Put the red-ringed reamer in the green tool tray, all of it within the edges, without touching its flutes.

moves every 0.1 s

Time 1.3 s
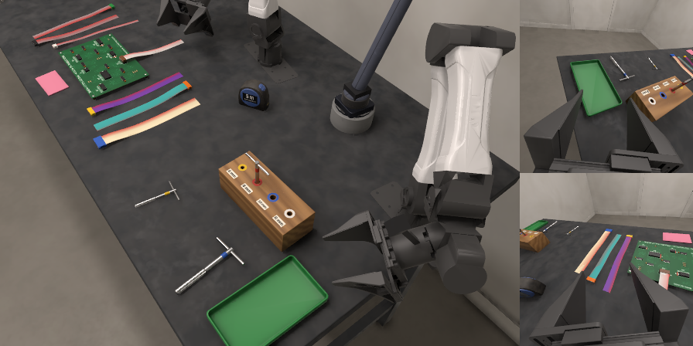C551 R443656491464539415408502539075 L528657336410544492491499600075

hold
L499500502497502499500
L497499505493506497497
L493498510485513494500
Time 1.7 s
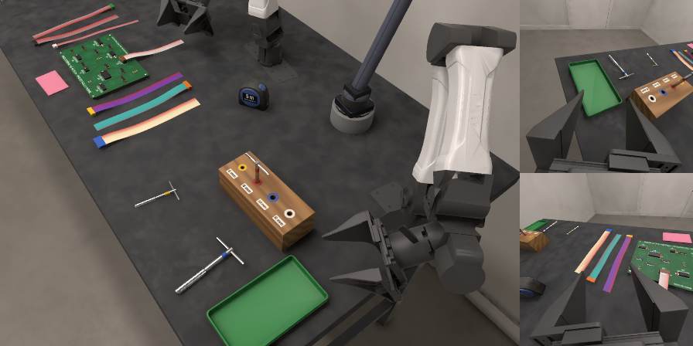C551 R443656491465539415408502539075 L527657337411545494496505600072

L489497516476521490497
L487497522468529488500
L488497526463536486497
L489498528460540487500
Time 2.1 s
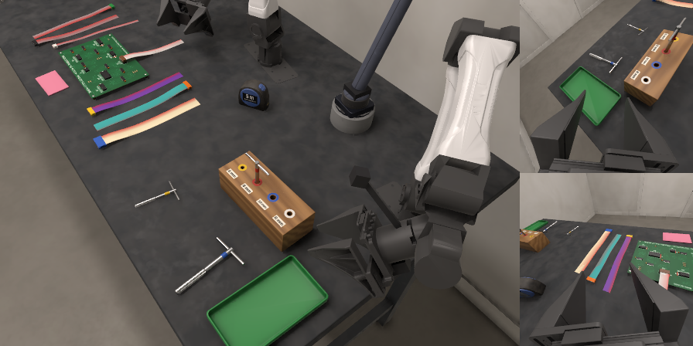C551 R443656491465539415408502539075 L522656346420559506540546579066

L491498529460542488500
L494499529461544489500
L496499528461545490495
L497499526462547491500
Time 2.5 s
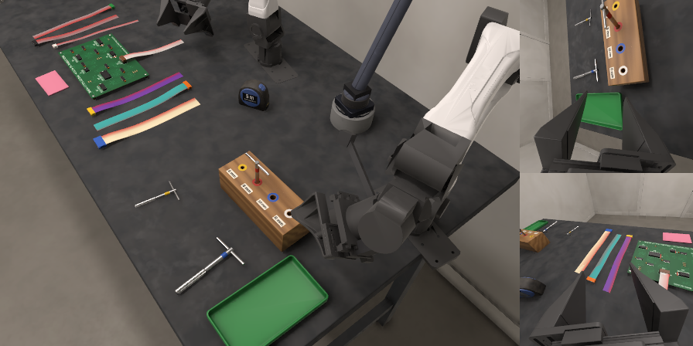C551 R443656491465539415408502539075 L519655356434575512576565510061

L499499525463547491497
L500498524464548492500
L501497523464548493497
L501497521464549493500
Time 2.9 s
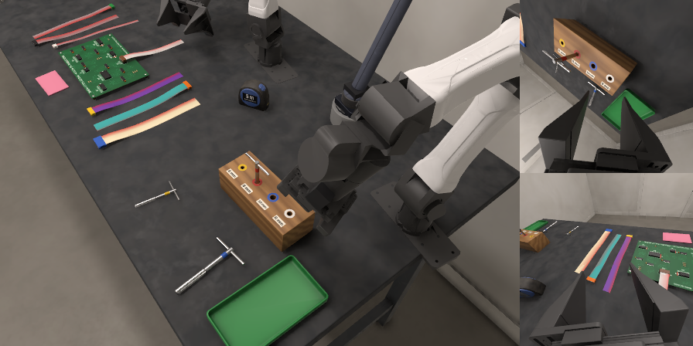C551 R443656491465539415408502539075 L518654366450586509562543434055

L502496520464550493500
L502496519465550493500
L501495519465550494495
L500496518465551494500
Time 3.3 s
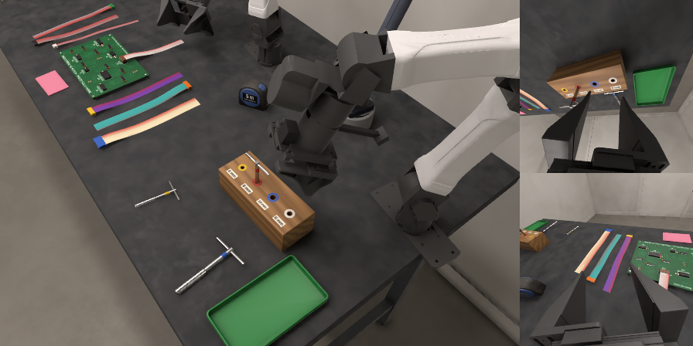C551 R443656491465539415408502539075 L518652374459591496503497400050

L499496518465551493497
L498496517465549493500
L497496518465548493500
L495498518464548492500
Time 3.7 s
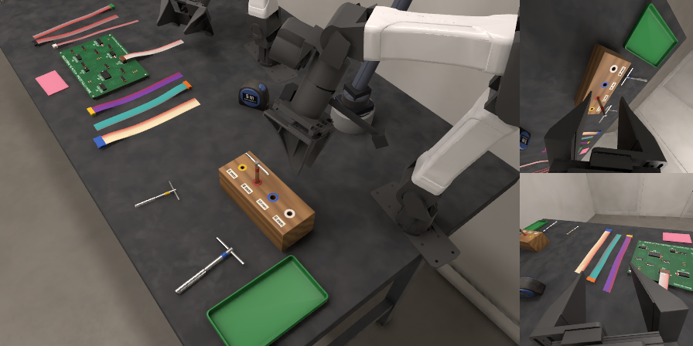C551 R443656491465539415408502539075 L517651381460589479440457433047

L492500518463547491500
L490502517461546491500
L490504516460544490497
L488506515457542488500
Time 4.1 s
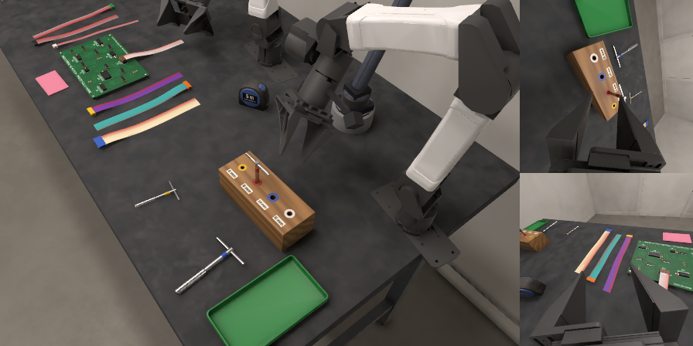C551 R443656491465539415408502539075 L513652388451578461414450508044

L485508514456540488500
L484508512457536488500
L485507509460530489500
L487505506468521492500
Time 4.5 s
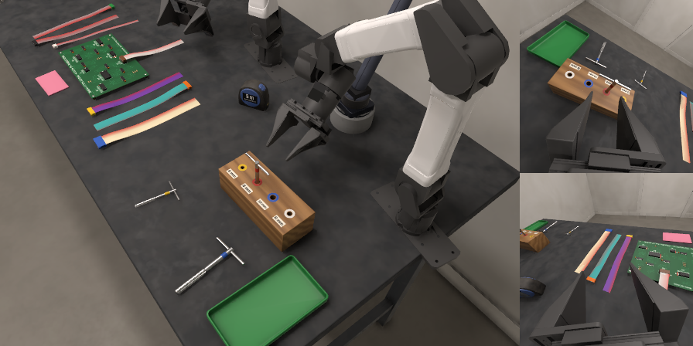C551 R443656491465539415408502539075 L507655392441559446426486565044

L490504504478514494500
L494502503487508497500
hold
hold
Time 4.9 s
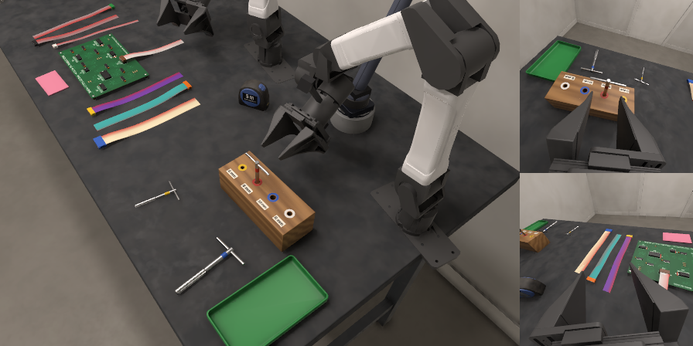C551 R443656491465539415408502539075 L505656393438553443432499573044

L499502499
L494507497499501499500
L490513494499501499492
L485517490498501499500
